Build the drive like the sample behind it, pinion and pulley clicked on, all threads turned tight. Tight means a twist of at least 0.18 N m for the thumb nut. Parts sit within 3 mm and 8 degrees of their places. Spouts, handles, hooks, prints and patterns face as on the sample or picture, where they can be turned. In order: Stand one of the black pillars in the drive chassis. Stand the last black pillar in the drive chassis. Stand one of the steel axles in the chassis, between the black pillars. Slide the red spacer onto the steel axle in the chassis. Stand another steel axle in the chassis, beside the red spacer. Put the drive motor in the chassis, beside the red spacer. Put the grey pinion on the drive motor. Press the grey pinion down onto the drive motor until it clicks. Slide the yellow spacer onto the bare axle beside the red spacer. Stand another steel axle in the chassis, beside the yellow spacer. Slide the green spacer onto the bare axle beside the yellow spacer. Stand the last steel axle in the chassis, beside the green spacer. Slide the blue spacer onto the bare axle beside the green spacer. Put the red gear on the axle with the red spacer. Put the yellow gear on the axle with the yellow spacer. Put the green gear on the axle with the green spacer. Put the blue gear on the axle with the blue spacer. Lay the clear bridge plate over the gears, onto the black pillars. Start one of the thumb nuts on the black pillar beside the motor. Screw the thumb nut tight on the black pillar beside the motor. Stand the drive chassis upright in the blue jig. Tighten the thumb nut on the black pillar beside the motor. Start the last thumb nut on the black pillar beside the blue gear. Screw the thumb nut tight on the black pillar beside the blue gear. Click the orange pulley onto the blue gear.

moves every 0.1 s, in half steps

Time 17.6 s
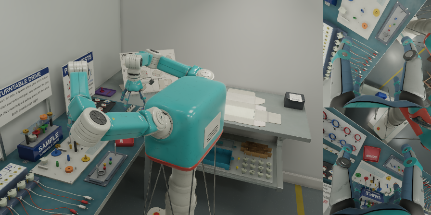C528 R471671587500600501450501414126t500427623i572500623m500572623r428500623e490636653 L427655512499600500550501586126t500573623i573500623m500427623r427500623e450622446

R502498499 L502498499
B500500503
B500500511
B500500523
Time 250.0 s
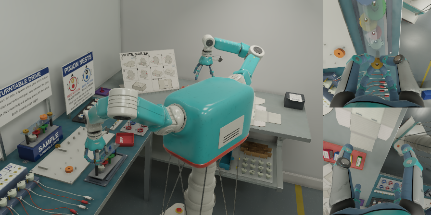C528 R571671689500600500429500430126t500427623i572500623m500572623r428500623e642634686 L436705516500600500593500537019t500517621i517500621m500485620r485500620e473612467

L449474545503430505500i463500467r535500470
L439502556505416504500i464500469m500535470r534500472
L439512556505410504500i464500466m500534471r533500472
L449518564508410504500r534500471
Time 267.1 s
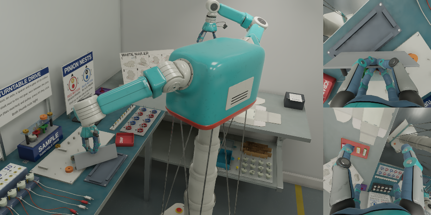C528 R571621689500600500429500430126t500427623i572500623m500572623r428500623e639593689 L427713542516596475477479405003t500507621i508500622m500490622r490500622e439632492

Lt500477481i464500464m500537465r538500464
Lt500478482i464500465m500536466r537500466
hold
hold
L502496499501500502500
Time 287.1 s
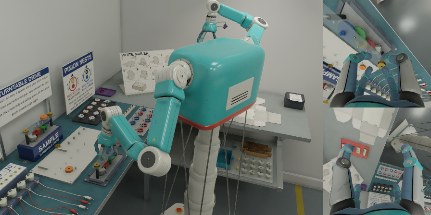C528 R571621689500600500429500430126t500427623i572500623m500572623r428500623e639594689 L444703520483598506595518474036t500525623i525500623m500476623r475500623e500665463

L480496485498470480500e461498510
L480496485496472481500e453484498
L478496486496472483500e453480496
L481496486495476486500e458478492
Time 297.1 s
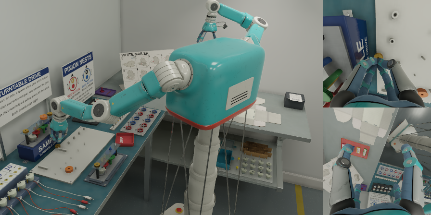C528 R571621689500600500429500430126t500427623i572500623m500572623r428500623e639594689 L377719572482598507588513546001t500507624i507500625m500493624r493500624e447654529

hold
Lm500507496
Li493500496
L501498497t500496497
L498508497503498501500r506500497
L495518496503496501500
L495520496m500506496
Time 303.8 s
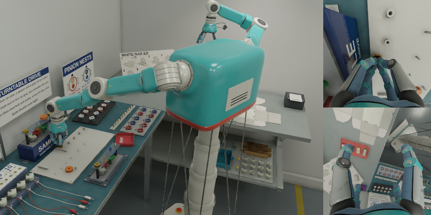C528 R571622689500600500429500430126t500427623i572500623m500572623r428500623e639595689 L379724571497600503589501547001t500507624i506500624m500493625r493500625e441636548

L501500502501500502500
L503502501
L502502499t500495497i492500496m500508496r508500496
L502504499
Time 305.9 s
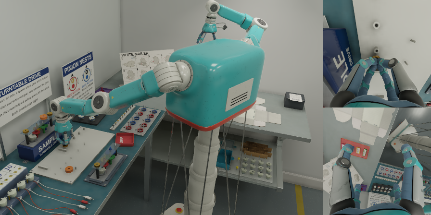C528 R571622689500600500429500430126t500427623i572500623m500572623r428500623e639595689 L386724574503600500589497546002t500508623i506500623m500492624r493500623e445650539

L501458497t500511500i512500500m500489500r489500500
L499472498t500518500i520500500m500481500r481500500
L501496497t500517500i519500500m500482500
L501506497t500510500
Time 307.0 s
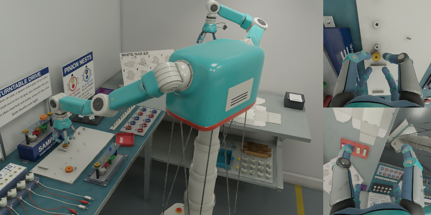C528 R571622689500600500429500430126t500427623i572500623m500572623r428500623e639595689 L385720573503600500589497546037t500525623i525500623m500475623r475500623e445651537

Lm500501500
hold
L502498499
L502506499
L501514497501500502500
L499524498502500503500
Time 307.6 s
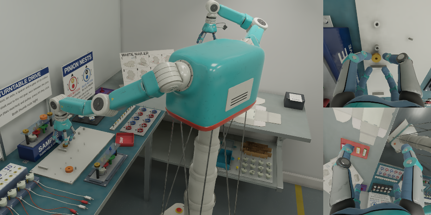C528 R571622689500600500429500430126t500427623i572500623m500572623r428500623e639595689 L385722573502600501589498546037t500525623i525500623m500475623r475500623e445651538

L499530498t500497500i498500500m500503500r503500500
L500524500t500489500i489500500m500511500r510500500
L500516500501500502500t500497499i495500499m500506498r506500498
L501508497t500499500i499500500m500502500r502500500
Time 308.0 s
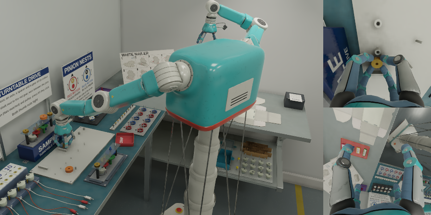C528 R571622689500600500429500430126t500427623i572500623m500572623r428500623e639595689 L385728573501600502588498547024t500519623i519500623m500481623r482500622e445649541

Lt500498500i496500500m500501500r505500500
Lt500494499i493500498m500507498r507500498
Lt500488495i484500492m500517492r516500492
Lt500484491i477500486m500524486r523500486
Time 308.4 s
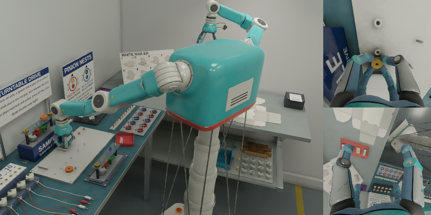C528 R571622689500600500429500430126t500427623i572500623m500572623r428500623e639595689 L385728573501600502588498547021t500517623i518500622m500483622r484500622e445649541

Lm500522487r522500487
Li479500488r521500487
L500486500
L503476501
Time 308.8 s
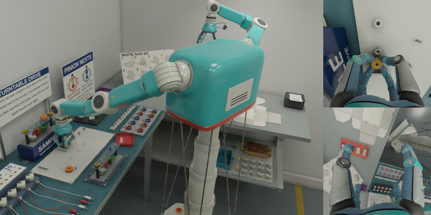C528 R571622689500600500429500430126t500427623i572500623m500572623r428500623e639595689 L385726573501600502589498546020t500517622i517500622m500484622r484500622e445649541

L519470496
L539468490
L551466486
L569464484
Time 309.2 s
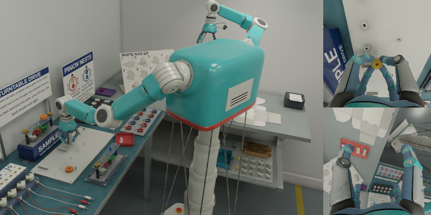C528 R571622689500600500429500430126t500427623i572500623m500572623r428500623e639595689 L393720571501600502588498547020t500517622i517500622m500484622r484500622e450660529

L588464480
L598464476499500498500e549548430
L598464476
L596464477
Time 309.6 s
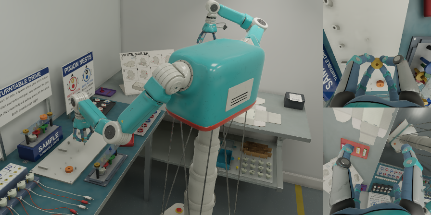C528 R571622689500600500429500430126t500427623i572500623m500572623r428500623e639595689 L413713566501600501588499547020t500517622i517500622m500484622r484500622e460670514

L597466479e540524446
L596466477e523506435
L595466476e509490428
L593466477e497480429
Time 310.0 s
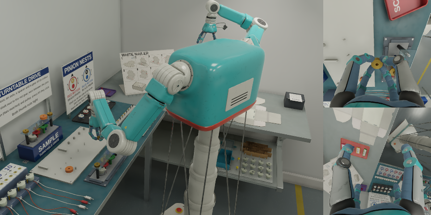C528 R571622689500600500429500430126t500427623i572500623m500572623r428500623e639595689 L434706561501600501588499547020t500517622i517500622m500484622r484500622e467673501

L587468479499502498500e490474436
L574476481e486470449
L560482485e486470459
L539492490e488478472
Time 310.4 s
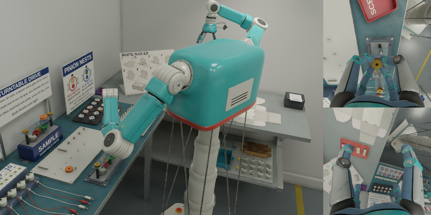C528 R571622689500600500429500430126t500427623i572500623m500572623r428500623e639595689 L449701557501600500589499546020t500517622i517500622m500484622r484500622e464667489

L518500495e491486484
L508502497e492488491
Le491488494
L500498500e489488495
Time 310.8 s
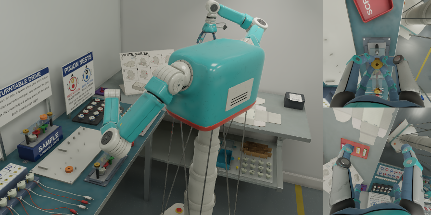C528 R571622689500600500429500430126t500427623i572500623m500572623r428500623e639595689 L450702556502600500589498546020t500517622i517500622m500484622r484500622e462664486

L500498500e489488495
Le492492496
hold
hold
hold
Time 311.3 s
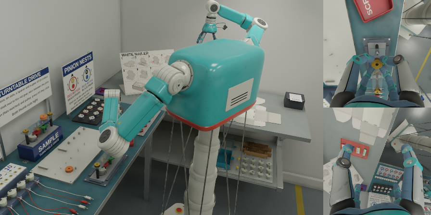C528 R571622689500600500429500430126t500427623i572500623m500572623r428500623e639595689 L450702557502600500589498546020t500517622i517500622m500484622r484500622e461662486

L503506501e498498497
L504514502503500501500e498494494
L503520505504500502500e499494491
L504520502504500502500e500494493
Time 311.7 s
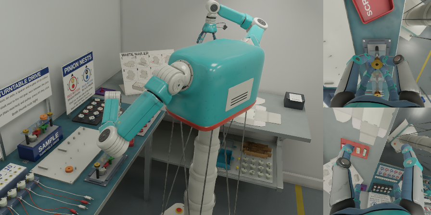C528 R571622689500600500429500430126t500427623i572500623m500572623r428500623e639595689 L451705557501600502589498546020t500517622i517500622m500484622r484500622e460661485

L504518502e501498494
L503514501i479501488r520501488
L500510500
L500508500
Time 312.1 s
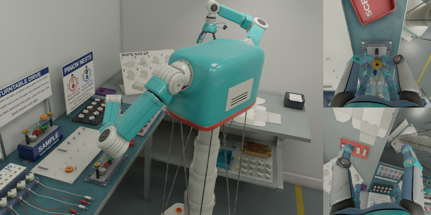C528 R571622689500600500429500430126t500427623i572500623m500572623r428500623e639595689 L451709558501600503589498546020t500517622i517500622m500484622r484500622e461661484

hold
L502500499
hold
hold
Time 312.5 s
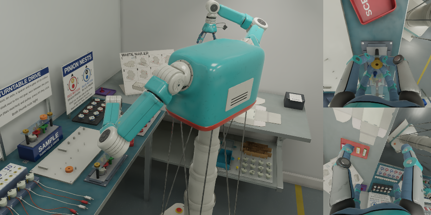C528 R571622689500600500429500430126t500427623i572500623m500572623r428500623e639595689 L451710558501600503589498546020t500517622i517500622m500484622r484500622e461661484

L502496499501526502500
L502496499501556502500
L500496500500586500500
L500496500500606500500
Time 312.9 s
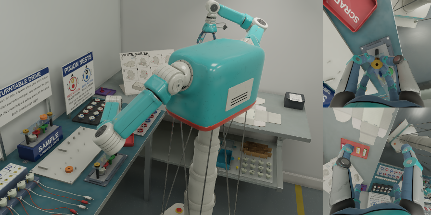C528 R571622689500600500429500430126t500427623i572500623m500572623r428500623e639595689 L451710558501600503600499501020t500517622i517500622m500484622r484500622e457657484

L500496500501616502500
L502496499501618502500
L501496497501618502500
L501496497501618502500
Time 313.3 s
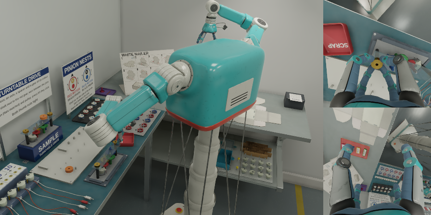C528 R571622689500600500429500430126t500427623i572500623m500572623r428500623e639595689 L451710558500600503565502424020t500517622i517500622m500484622r484500622e450648484

L501496497499618503500
L502496499498616501500
L500498500500618500500
L499498498500618500500
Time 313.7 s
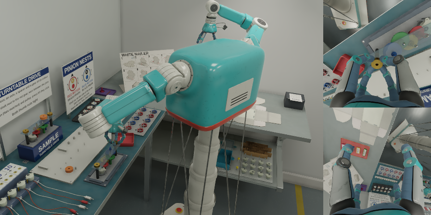C528 R571622689500600500429500430126t500427623i572500623m500572623r428500623e639595689 L451710558501600503485503401020t500517622i517500622m500484622r484500622e445641486

L501496497501618502500
L501496497501618502500
L501496497498618501500
L501498497498618501500
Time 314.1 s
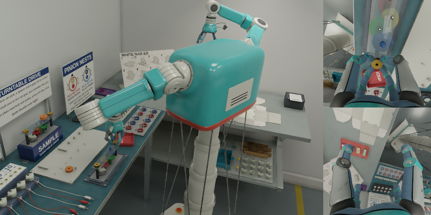C528 R571622689500600500429500430126t500427623i572500623m500572623r428500623e639595689 L451710558500600502415501448020t500517622i517500622m500484622r484500622e441635488

L499498498500618500500
L499498498500618500500
L499496498499618503500
L501496497499618503500
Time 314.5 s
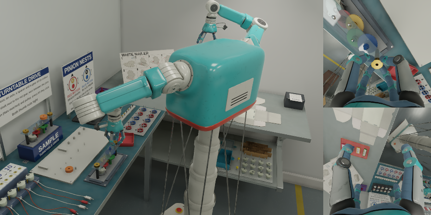C528 R571622689500600500429500430126t500427623i572500623m500572623r428500623e639595689 L451710558500600502405499532020t500517622i517500622m500484622r484500622e439630490

L501496497500618500500
L499498498500614500500t500489494i484501492m500516491r516501492
L499498498500596500500t500496499i494500498m500506498r506500498
L499496498498572501500t500501500i501500500m500499500r499500500
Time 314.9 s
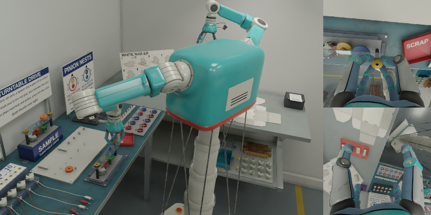C528 R571622689500600500429500430126t500427623i572500623m500572623r428500623e639595689 L451710558500600502453498588021t500518623i518500622m500483622r483500623e437626492

L499496498498540501500t500502500i502500500m500498500r498500500
L501498497500514500500t500503499i503500499m500497499r497500499
hold
Li501500500m500498500
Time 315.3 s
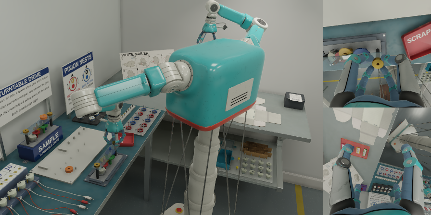C528 R571622689500600500429500430126t500427623i572500623m500572623r428500623e639595689 L451710558500600502463498593027t500521622i520500622m500481622r480500622e436625493

L500496500500496500500
L500494500500476500500
L500494500500450500500t500501501i501500501m500498501r498500501
L502496499500420500500
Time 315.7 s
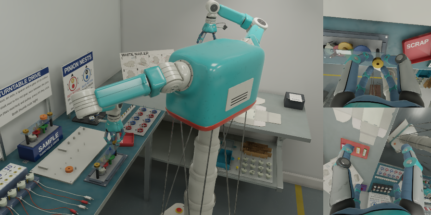C528 R571622689500600500429500430126t500427623i572500623m500572623r428500623e639595689 L451709558500600502441499581029t500521622i521500622m500479622r479500622e437626492

L503498501500400500500
L503498501500392500500i501500500
L500498500500390500500t500501500i501500500m500499500r499500500
L502498499501388502500i502500500
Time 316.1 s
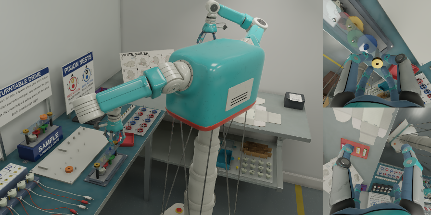C528 R571622689500600500429500430126t500427623i572500623m500572623r428500623e639595689 L451709558500600502401500514031t500522623i522500623m500478623r478500623e439629490

L502498499500388500500m500499500
L502498499500388500500
L500498500500388500500
L500498500500390500500
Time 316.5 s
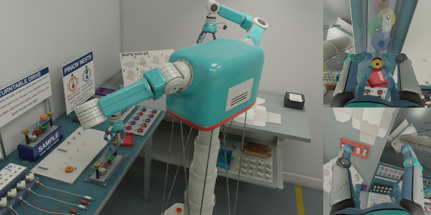C528 R571622689500600500429500430126t500427623i572500623m500572623r428500623e639595689 L451709558500600502422501437032t500523623i523500623m500477623r477500623e441634488

L502498499500390500500
L502498499500390500500
L502498499500388500500
L500498500500388500500
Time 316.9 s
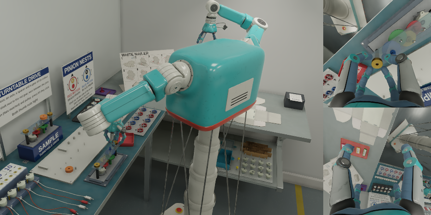C528 R571622689500600500429500430126t500427623i572500623m500572623r428500623e639595689 L451709558500600502493502400032t500523623i523500623m500477623r477500623e444639486

L501498502500390500500
L503498501500390500500
L502496499500388500500
L502496499501388502500
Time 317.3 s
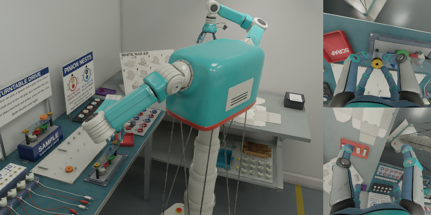C528 R571622689500600500429500430126t500427623i572500623m500572623r428500623e639595689 L451709558500600502568501427032t500523623i523500623m500477623r477500623e448646485

L501498502501390502500
L501498502500390500500
L500498500500390500500
L502498499500390500500
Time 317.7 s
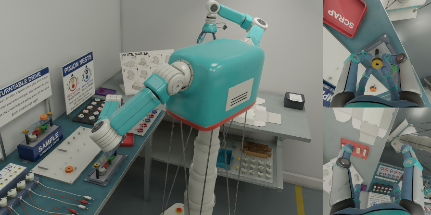C528 R571622689500600500429500430126t500427623i572500623m500572623r428500623e639595689 L451709558500600502600500499032t500523623i523500623m500477623r477500623e454654484

L502498499500392500500t500497500i497500500m500504500r503500500
L502498499500408500500t500496500i496500500r504500500
L500498500500432500500m500504500
L500498500500462500500t500496500i496500500m500505500r504500500
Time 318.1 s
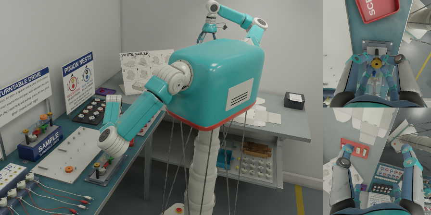C528 R571622689500600500429500430126t500427623i572500623m500572623r428500623e639595689 L451709558500600502583499556026t500519623i520500623m500480623r481500623e461661485

L502498499500492500500t500501500i499500500m500502499r501500500
L503500501500524500500t500497499i495500498m500507497r506500498
L503500501500552500500t500493496i488500494m500513493r512500494
L500498500501580502500t500488494i482500490m500519490r518500490
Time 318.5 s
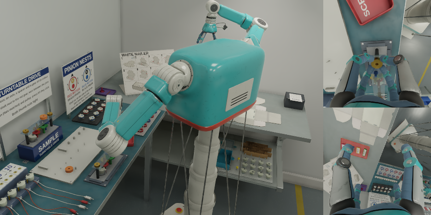C528 R571622689500600500429500430126t500427623i572500623m500572623r428500623e639595689 L451710558500600502594499535021t500517622i517500622m500482622r483500622e459660485

L500498500501600502500i483500491
L500498500500608500500
L500496500500610500500r516500492
L499496498500612500500
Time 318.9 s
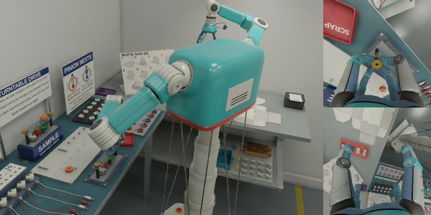C528 R571622689500600500429500430126t500427623i572500623m500572623r428500623e639595689 L451710558500600502590501457020t500517622i517500622m500483622r483500622e453652484

L499498498500612500500
L502498499500610500500
L502496499500610500500t500494497i490500495m500511495r510500495
L499498498500612500500
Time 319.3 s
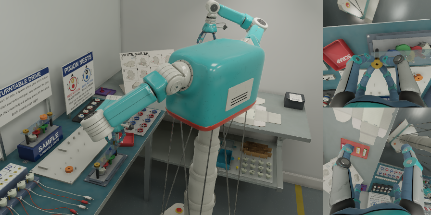C528 R571622689500600500429500430126t500427623i572500623m500572623r428500623e639595689 L451710558500600502530502405021t500517622i517500622m500483622r483500622e447644485

L499498498500612500500
L501498497498610501500
L501498497498610501500
L500498500500612500500
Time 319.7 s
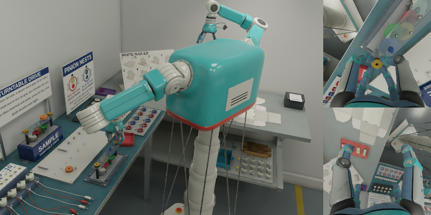C528 R571622689500600500429500430126t500427623i572500623m500572623r428500623e639595689 L451710558500600502451502413021t500517622i517500622m500483622r483500622e443638487

L499498498500612500500
L499498498500612500500
L501498497500610500500
L501498497500610500500i489500495m500513494r511500495
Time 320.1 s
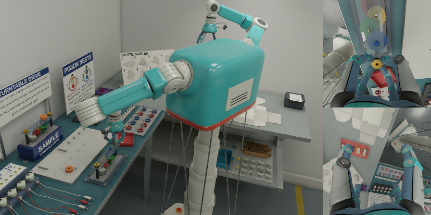C528 R571622689500600500429500430126t500427623i572500623m500572623r428500623e639595689 L451710558500600502403501476021t500517622i517500621m500483622r483500622e440633489

L501498497498612501500t500492497i487500494m500515493r513500494
L501498497498612501500t500491496i485500493m500516492r515500493
L501498497500612500500t500490495i484500492m500517491r516500491
L499498498500610500500
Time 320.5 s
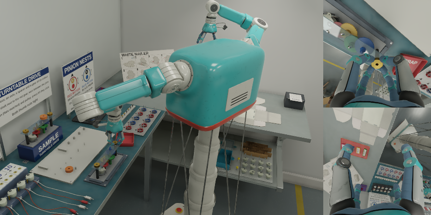C528 R571622689500600500429500430126t500427623i572500623m500572623r428500623e639595689 L451710558500600502416499555020t500517622i517500621m500483622r483500622e438628491

L499498498500606500500t500492496i488500495m500513494r513500494
L499498498500590500500t500498499i496500498m500505498r504500498
L501498497500568500500t500501500i501500500m500499500r499500500
L501498497500538500500t500502500i502500500m500498500r498500500
